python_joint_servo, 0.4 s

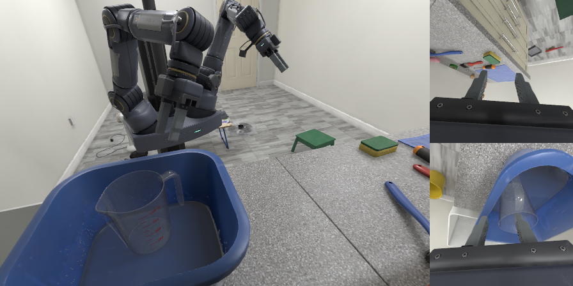R joints -29 45 -19 57 -35 87 95, 594 -192 213, 11 -47 -88, 98 22 0, 46. L joints -61 -13 -44 114 -66 60 72, 442 327 254, 59 32 -74, -55 83 -8, 48. Torso joints 490. Camera 1020 -298 423, -76 41 -51, 51 86 -7
right.servo_j([-0.515, 0.786, -0.335, 0.993, -0.607, 1.517, 1.665])
right.gripper.move(0.046)
left.servo_j([-1.061, -0.223, -0.773, 1.987, -1.151, 1.041, 1.249])
left.gripper.move(0.048)
torso.move(0.490)

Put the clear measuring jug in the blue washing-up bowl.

right.servo_j([-0.556, 0.692, -0.346, 1.103, -0.622, 1.520, 1.682])
left.servo_j([-1.061, -0.220, -0.775, 1.986, -1.150, 1.039, 1.248])
